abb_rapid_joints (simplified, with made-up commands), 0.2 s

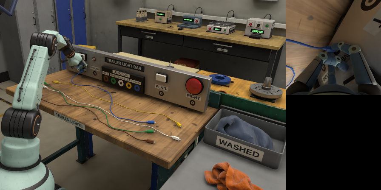R joints -37 30 69 -38 46 57, 619 342 914, 58 0 -82, 82 -2 58, 18, tips 0 28 100, 12 -4 140, -11 -3 141. Torso joints 93. Base. Camera -487 -884 1485, 76 50 -42, 57 -82 4
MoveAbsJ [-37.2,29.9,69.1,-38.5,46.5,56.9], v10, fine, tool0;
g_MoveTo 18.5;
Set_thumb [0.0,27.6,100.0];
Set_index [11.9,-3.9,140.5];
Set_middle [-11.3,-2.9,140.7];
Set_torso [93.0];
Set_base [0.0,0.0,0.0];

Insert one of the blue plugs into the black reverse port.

MoveAbsJ [-37.1,30.3,68.3,-38.6,46.5,56.8], v20, fine, tool0;
g_MoveTo 3.0;
Set_thumb [0.0,27.6,100.8];
Set_index [-2.4,1.6,135.5];
Set_middle [3.2,1.5,135.4];
Set_base [0.1,0.0,0.0];
